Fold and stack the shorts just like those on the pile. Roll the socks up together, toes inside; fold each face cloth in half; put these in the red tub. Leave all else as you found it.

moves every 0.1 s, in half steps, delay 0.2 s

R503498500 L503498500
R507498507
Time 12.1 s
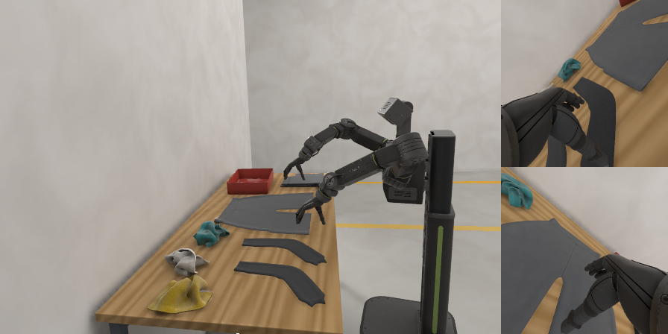C512 R551615712500600500408500540081t513490603i518589604m503590605r489590602l476588586e630560752 L553631599500600500592500460081t513510603i518411604m503411605r489410602l476412586e630553552

R510498520500502503500
R521496540
R529494558501504504500
R538492579503504506500
R546490597504506507500
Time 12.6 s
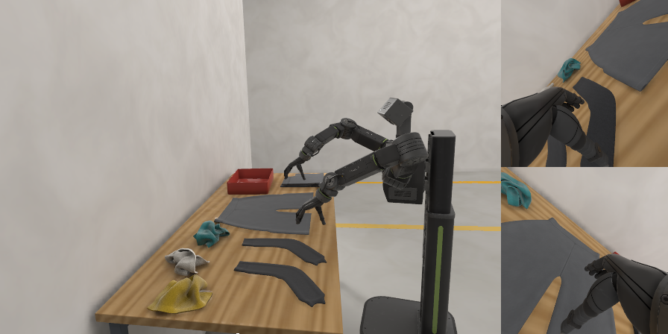C512 R553615715499600500408499540081t513490603i518589604m503590605r489590602l476588586e633560756 L553631599500600500592500460081t513510603i518411604m503411605r489410602l476412586e630553552

R551488608502506509500
R553488614502508509500
R555488615502508509500
R555490615504508510500e589510562
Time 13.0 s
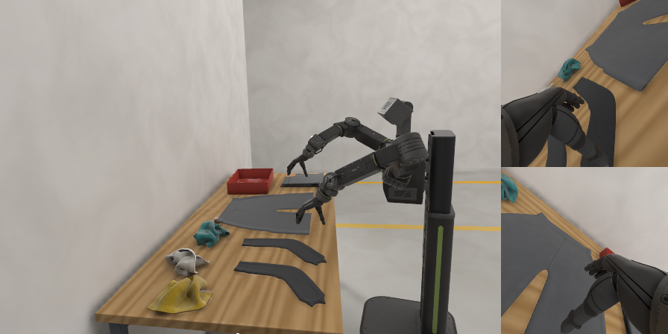C512 R559613730495600502410495543081t513490603i518589604m503590605r489590602l476588586e644560767 L553631599500600500592500460081t513510603i518411604m503411605r489410602l476412586e630553552

R555490615505506509500
R555490615505506509500
R556490614504508507500
R555490615502508509500
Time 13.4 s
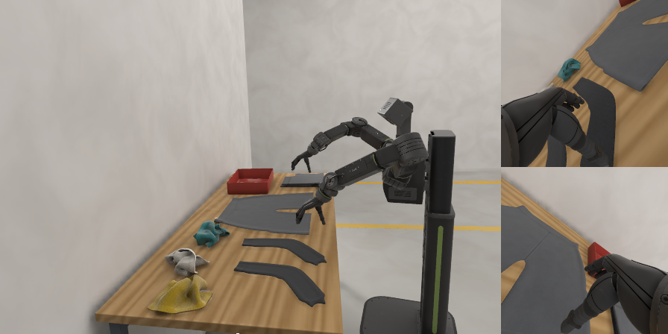C512 R567611748490599504412489546081t513490603i518589604m503590605r489590602l476588586e659562777 L553631599500600500592500460081t513510603i518411604m503411605r489410602l476412586e630553552

R555490615502508509500
R556490617504508510500
R555490615505506509500e590532526
R555490615505506509500
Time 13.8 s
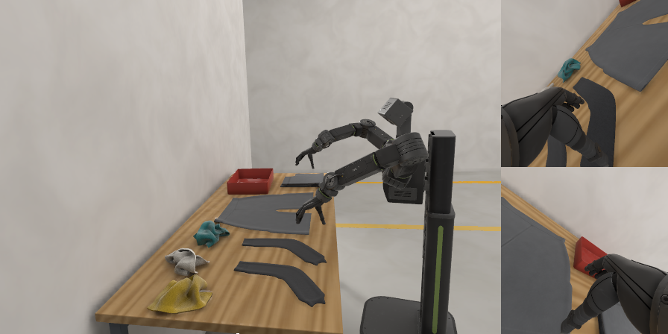C512 R575610766485599506414484549081t513490603i518589604m503590605r489590602l476588586e673568784 L553631599500600500592500460081t513510603i518411604m503411605r489410602l476412586e630553552

R555488615504508507500
R555490615502508509500
R555490615502508509500
R555490615504508510500
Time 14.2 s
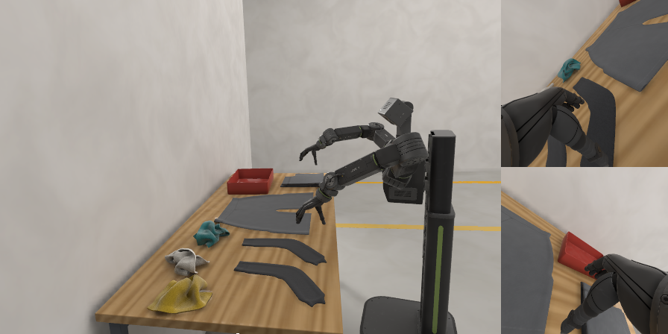C512 R583608784481598508417479552081t513490603i518589604m503590605r489590602l476588586e687573787 L553631599500600500592500460081t513510603i518411604m503411605r489410602l476412586e630553552

R556490614504508510500
R555488615505508509500
R555488615505508509500
R553490614505508509500
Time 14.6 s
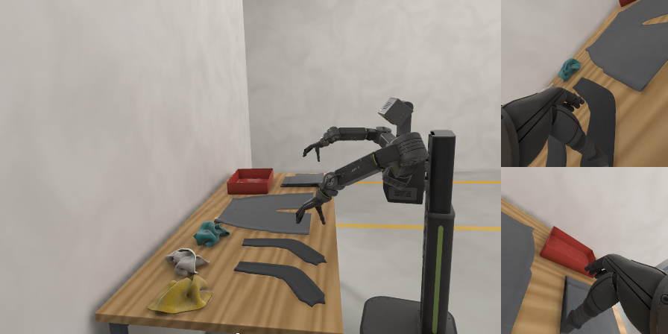C512 R591607803476597511420474555081t513490603i518589604m503590605r489590602l476588586e697580788 L553631599500600500592500460081t513510603i518411604m503411605r489410602l476412586e630553552

R553490614504508510500
R553490614504508510500
R554490608504508510500
R548492597504506507500
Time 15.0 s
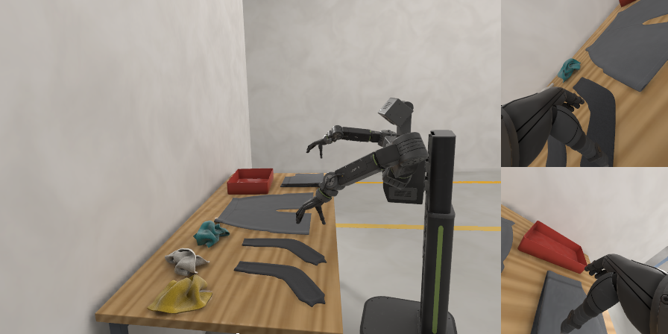C512 R599605821472595513424469557081t513490603i518589604m503590605r489590602l476588586e703585788 L553631599500600500592500460081t513510603i518411604m503411605r489410602l476412586e630553552

R539492581503506506500
R531492564503504506500
R522494542
R513496523
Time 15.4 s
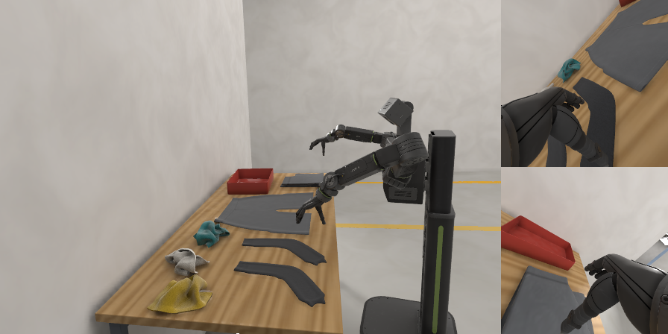C512 R606604836469594515427466559081t513490603i518589604m503590605r489590602l476588586e705586787 L553631599500600500592500460081t513510603i518411604m503411605r489410602l476412586e629553552

hold
hold
hold
hold
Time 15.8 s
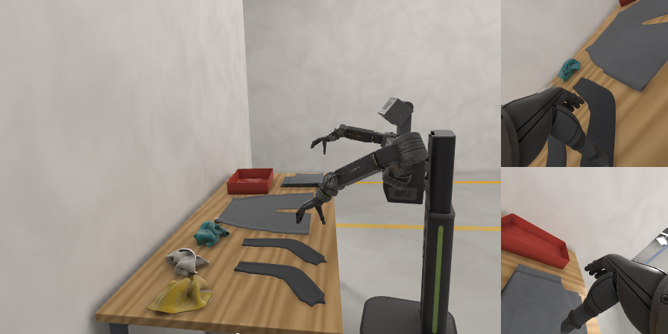C512 R608604840467593516428464560081t513490603i518589604m503590605r489590602l476588586e705586787 L553631599500600500592500460081t513510603i518411604m503411605r489410602l476412586e629553552

hold
hold
R503496497
hold
hold
R503498497
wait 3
B501498505
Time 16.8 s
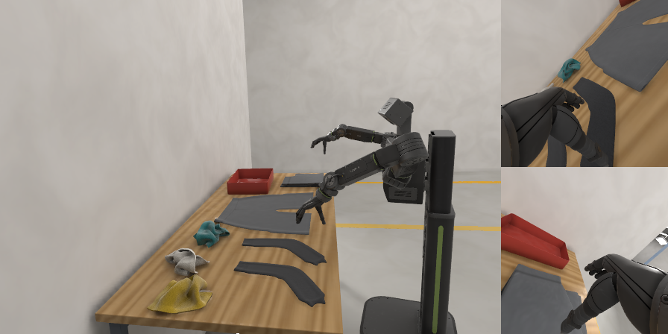C512 R608603840467593517428464560081t513490603i518589604m503590605r489590602l476588586e705587787 L553631599500600500592500460081t513510603i518411604m503411605r489410602l476412586e629553552

B502494513
B503489522
B504485531
L503498503 B505481539
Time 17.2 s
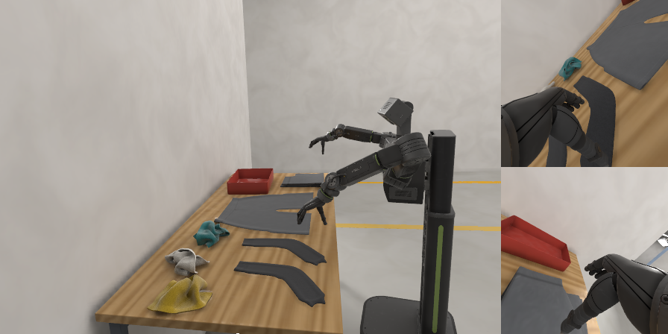C512 R602603839467593516426464557081t513490603i518589604m503590605r489590602l476588586e701587790 L555631597500600500593500463081t513510603i518411604m503411605r489410602l476412586e633553552

B507477547
B508474554
B509471561
B510468566
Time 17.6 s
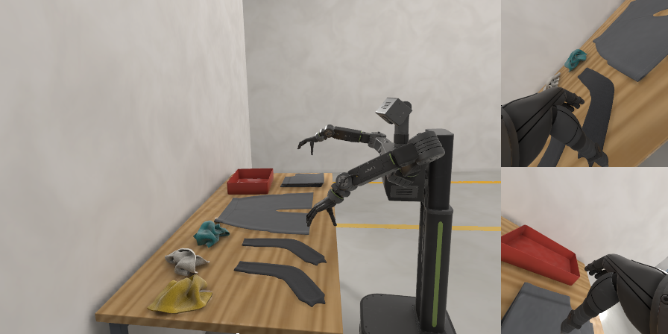C512 R579603837465593511419464547081t513490603i518589604m503590605r489590602l476588586e684587801 L566631590500600500597500476081t513510603i518411604m503411605r489410602l476412586e649553556

B512466571
B513464576
B513462580
B513461582
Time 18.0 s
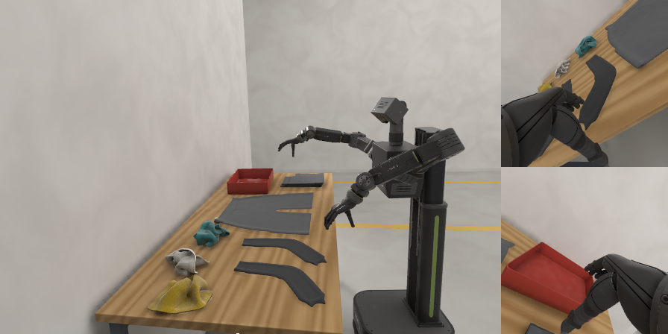C512 R545603826463593503411464529081t513490603i518589604m503590605r489590602l476588586e654587813 L583631583500600500600500497081t513510603i518411604m503411605r489410602l476412586e671553566

B513460583
B514460584
B514460584
B514461583
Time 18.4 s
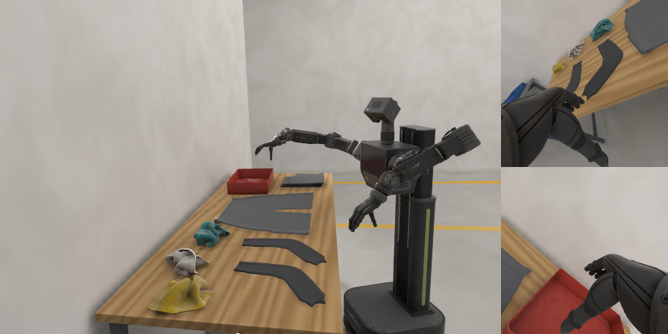C512 R508603805464593494407464506081t513490603i518589604m503590605r489590602l476588586e618587820 L605631578500600500598500522081t513510603i518411604m503411605r489410602l476412586e694553584

B513462580
B512464577
B511466573
B511468568
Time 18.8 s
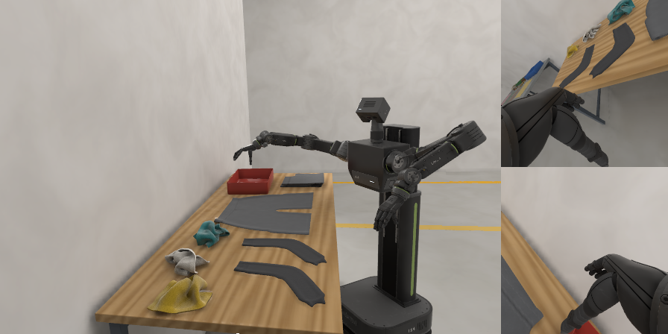C512 R478604777466593486408464484081t513490603i518589604m503590605r489590602l476588586e581587817 L626631579500600500590500544081t513510603i518411604m503411605r489410602l476412586e712553606

B510470562
R501498499 B508473555
B507476548
B506480541
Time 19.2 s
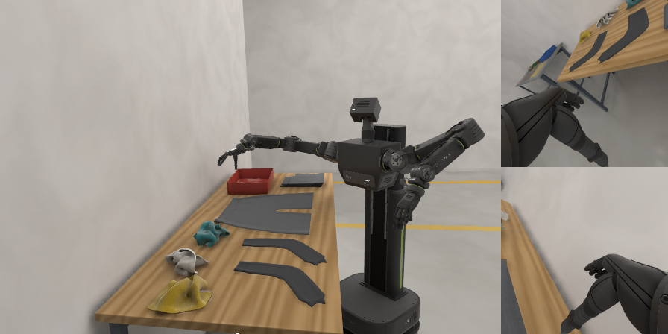C512 R460604750470593480413464467081t513490603i518589604m503590605r489590602l476588586e554587808 L642631583500600500580500560081t513510603i518411604m503411605r489410602l476412586e722553626

B505484533
B503489525
B502493516
hold
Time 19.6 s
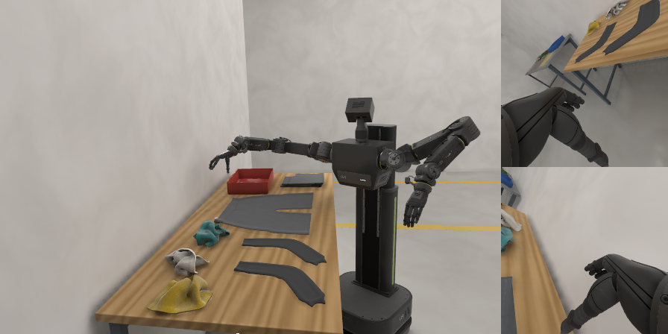C512 R452604734472593477416464458081t513490603i518589604m503590605r489590602l476588586e540587802 L651631587500600500573500568081t513510603i518411604m503411605r489410602l476412586e725553638

hold
hold
hold
hold
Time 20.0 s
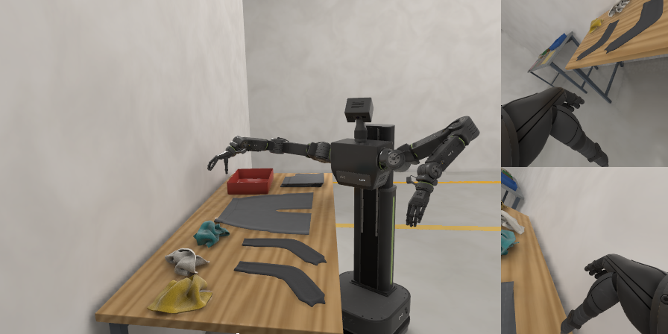C512 R452603732472593476417464457081t513490603i518589604m503590605r489590602l476588586e539587801 L652631587500600500572500569081t513510603i518411604m503411605r489410602l476412586e726553639

R503500497500502500500 L490498507500504500500
R503502492501506499500r500499500l500499500 L477498513500506500500r500501500l500501500
R503504486502508496500t500506502i500497501m500498500 L458498522500512500500t500495502i500503501m500502500
R502508479503512494500t500502501i500498501r500498500l500499501 L442498529500516500500t500498501i500502501r500502500l500501501
R504512472505516493500t500507502i500496501m500498500r500498500 L423496538500522500500t500493502i500504501r500502500
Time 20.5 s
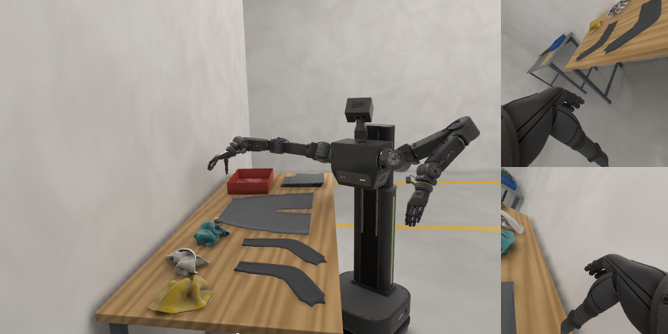C512 R452604731472593477416465458081t513490603i518589604m503590605r489589602l476587586e538586800 L650630589500600500574500568081t513510603i518411604m503411605r489410602l476413586e725554638

R506514468506520492500t500515502i500492502m500494500r500497500l500498501 L410496544500528500500t500499500i500502500m500502500r500503500l500502501
R506518465506522492500t500501500i499500500m500499500 L400496548501530501500t500495501m500501500e467548435
R507520463506522492500t500506501i500499500m500497500r500497500l500498501 L397496551500530503500t500490502i500502501m500503501r500503500l500502501
R507524463506522492500t500493498i500506498l500502499 L396496552500530503500t499500500i500498499m500501500
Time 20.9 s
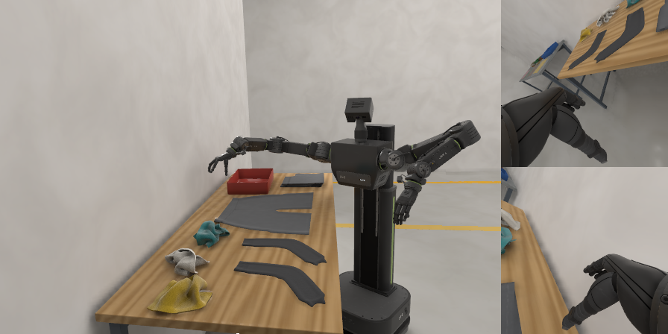C512 R453606727474595482412469465069t513501606i518580607m503585605r490586602l476585587e536584796 L638630594501600500581499558077t513505605i518418606m503413605r490413602l476415587e722559630

R506526462507522490500t500501500i500502499r500497500l500498501 L396496552500530503500t500492501i500501500m500503500r500503500l500502501e426508440
R504526463507522490500t500513500i500496501m500495500 L396496552500532503500t500504499i500496499m500501500l500498499
R504528463506522489500t500499499i500497500m500497500r500498500l500499501 L394496554500532503500t500501499i500501500m500499500r500503500l501500500
R506530465505524490500t500505500i500496500l500498501 L392498556501532501500t500494500i500505500m500503500l500502501
